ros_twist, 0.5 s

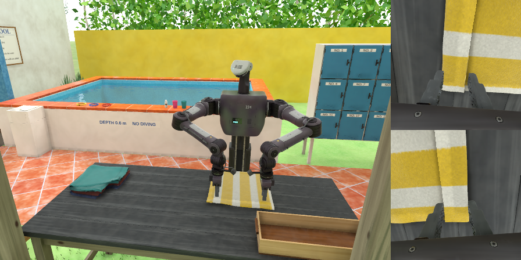R 475 -124 71, -3 0 -100, 100 0 -3, 36. L 473 133 70, -2 0 -100, -100 -1 2, 36. Base. Camera 1751 -37 898, -93 -15 -34, -16 99 -1

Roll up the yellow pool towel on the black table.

right_twist: {linear: {x: 0.028, y: 0.009, z: -0.076}, angular: {x: 0.00, y: 0.22, z: 0.00}}
right_gripper: {position: 0.036}
left_twist: {linear: {x: 0.025, y: -0.008, z: -0.074}, angular: {x: 0.02, y: 0.25, z: -0.02}}
left_gripper: {position: 0.036}
cmd_vel: {linear: {x: 0.000, y: 0.000}, angular: {z: 0.000}}
